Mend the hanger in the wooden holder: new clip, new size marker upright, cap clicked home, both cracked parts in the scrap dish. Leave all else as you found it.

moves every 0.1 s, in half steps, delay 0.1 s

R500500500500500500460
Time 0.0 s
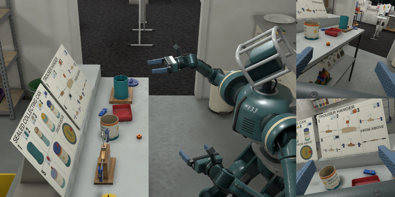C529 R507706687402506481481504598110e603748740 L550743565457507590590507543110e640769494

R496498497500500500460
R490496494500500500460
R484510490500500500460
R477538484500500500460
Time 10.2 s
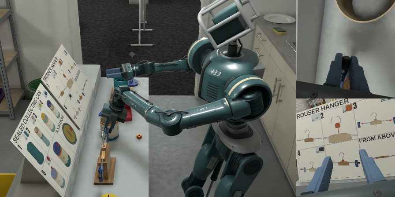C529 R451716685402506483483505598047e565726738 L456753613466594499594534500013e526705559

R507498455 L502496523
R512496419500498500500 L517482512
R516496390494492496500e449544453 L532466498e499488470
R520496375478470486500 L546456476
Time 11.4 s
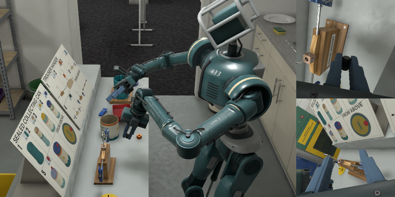C529 R462720620448533421452565559047e527718727 L482741575465594500594535501013e544704514

R509536422547508460500 L539528368
R503538441561520464500 L533536375
R497542457569526467500 L528542391e584496444
R496546473575530471500 L518544422
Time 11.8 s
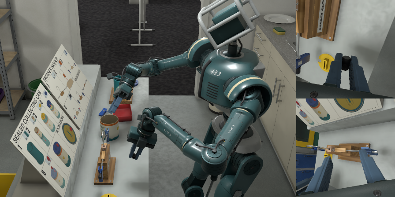C529 R463728606456573448477546586047e507715701 L489748549465594500594535501013e564705498

R495546485577530472500 L511538457
R495538498565526478500 L505524482
R495530504547518487500 L501508493
R496518506523510493500
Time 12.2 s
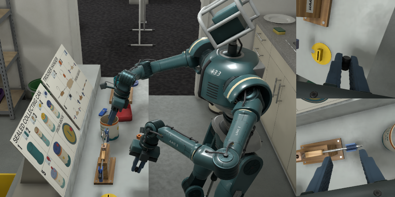C529 R462736604464593495498504600047e498706677 L491754543466594500594534501013e569706496

R499506503510504497500
R501500502502500499500
hold
R500502500498500501490
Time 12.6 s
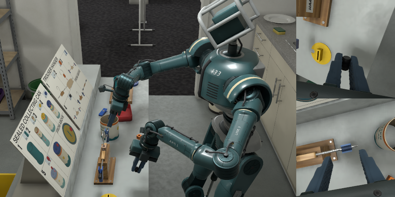C529 R461737604465594500499500600047e498706675 L491754543466594500594534501013e569706496

R496514500
R490530503
R486542502499498498500
R485546501
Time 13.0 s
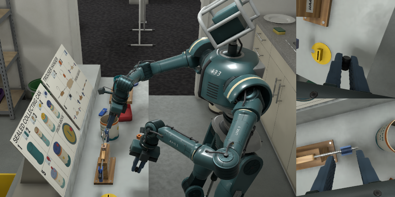C529 R460742605466594499499501600037e499708675 L491754543466594500594534501013e569706496

R487540500
R489532501
R493520499
hold
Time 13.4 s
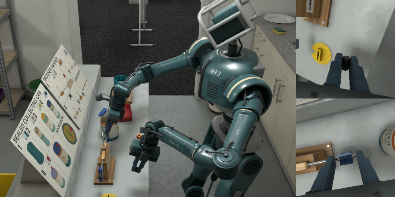C529 R457749605466594499499501600037e500711676 L491754543466594500594534501013e569706496

R500502500
R500500500500500500463
hold
hold
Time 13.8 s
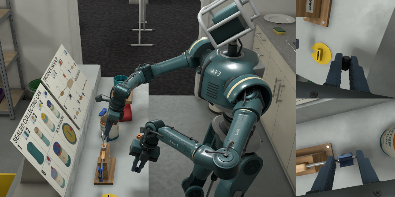C529 R457749605466594499499501600028e500711675 L491754543466594500594534501013e569706496

R500500500
hold
hold
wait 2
R501500515
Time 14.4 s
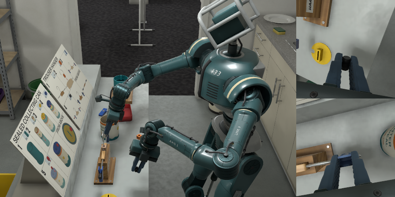C529 R457749605466594498499501600021e500711675 L491754543466594500594534501013e569706496

R499500531
R499500545
R500498547
R500498551500502500500
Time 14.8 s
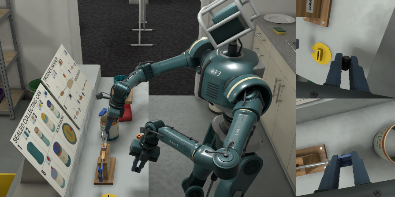C529 R457749614465594498499501600021e501711683 L491754543466594500594534501013e569706496

R500494551500500500500
R500474542501494502500
R499446536501488502500
R500418542504482503500
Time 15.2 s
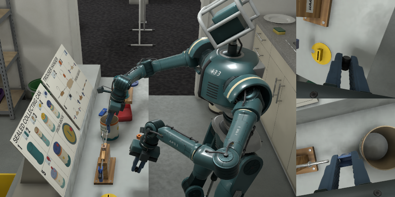C529 R457744622464593497495501600021e502709692 L491754543466594500594534501013e569706496

R502402559504476505500
R505400580506472508500
R508410591506474508500
R511424601506482508500
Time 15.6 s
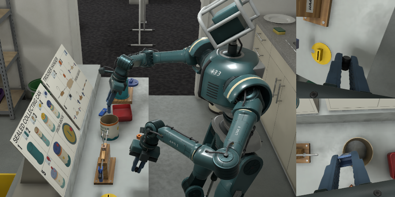C529 R459721640459591493475496597021e504700707 L491754543466594500594534501013e569706496

R512440608507490510500
R512464614506504513500
R511482616504518513500
R510506613502532514500
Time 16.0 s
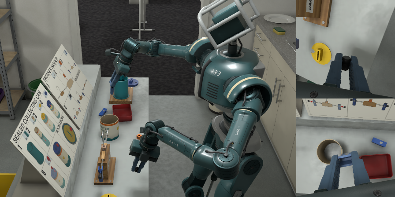C529 R461715664451587500481490598021e516695726 L491754543466594500594534501013e569706496

R510526608500544518500
R511548597498552519500
R511566588496558520500
R508584572496560520500
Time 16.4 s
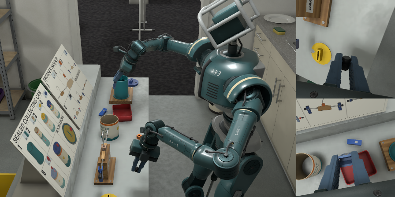C529 R464726684443580519521492597021e530694738 L491754543466594500594534501013e569706496

R506598559496558520500
R507608543497552517500
R506608531498546514500
R503586516498532510500
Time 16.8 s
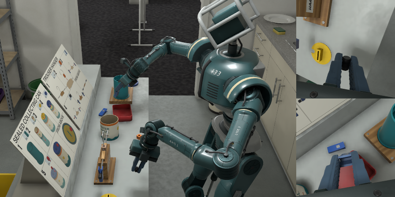C529 R465745692444574536552498585021e532701738 L491754543466594500594534501013e569706496

R503562507499520507500
R503530501497510504500
R500510500
R500500500500500500500
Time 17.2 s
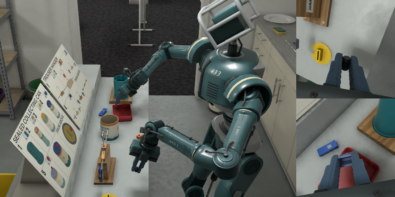C529 R465754693445573540560501580021e531705736 L491754543466594500594534501013e569706496

hold
hold
R500516500500500500509
R500536500
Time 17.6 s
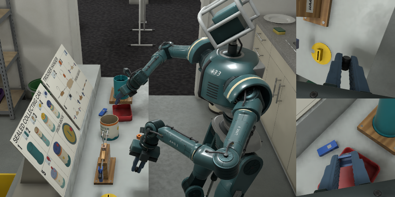C529 R465755693445573541560501580021e531705736 L491754543466594500594534501013e569706496

R500548500
R500548500
R503540496499500498500
R508530494495500494500
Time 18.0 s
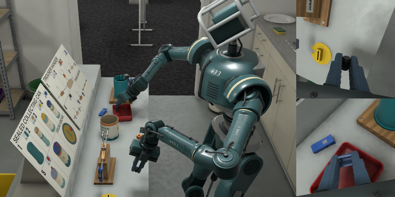C529 R465765692446574540560501580022e531709735 L491754543466594500594534501013e569706496

R515524489488500484500
R522522485482500476500
R524530482477500471500
R522532485476500469500
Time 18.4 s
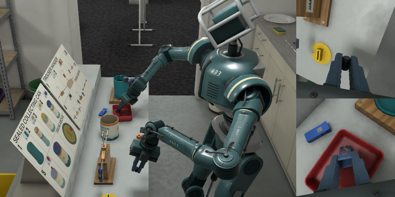C529 R469769690457584532561501580022e531708735 L491754543465594500594535501013e569706496

R518534487479500470500
R512526492483500477509
R506516495489500487500
R504508498495500494510 L500500500
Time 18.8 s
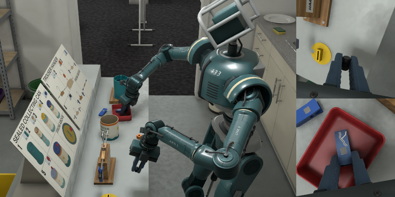C529 R472775688472594520561501579026e532708735 L491754543466594500594534501013e569706496

R501502497499500498507
R500500500
R498498501500500500500
hold
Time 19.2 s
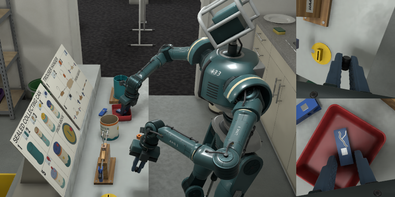C529 R472775688472594520561501579032e532708735 L491754543466594500594534501013e569706496

R500500500
R500500500500500500496
hold
R500500500
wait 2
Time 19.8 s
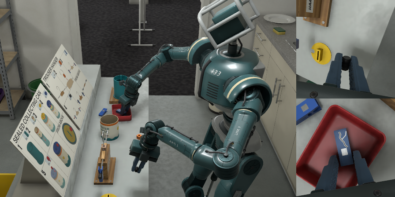C529 R472775688472594520561501579027e532708735 L491754543466594500594534501013e569706496

hold
R500480500
R500458500500500500520
R498442501496506500500
R494440501489514501500
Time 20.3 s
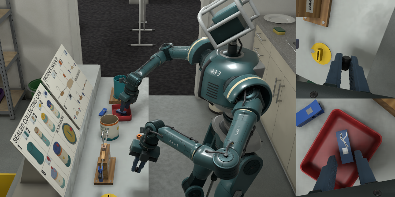C529 R472766688473594519563503578045e532705736 L491754543466594500594534501013e569706496

R479448501477532502500
R461464503465550501500
R443478505456564497500e488494494
R429490505453570494500
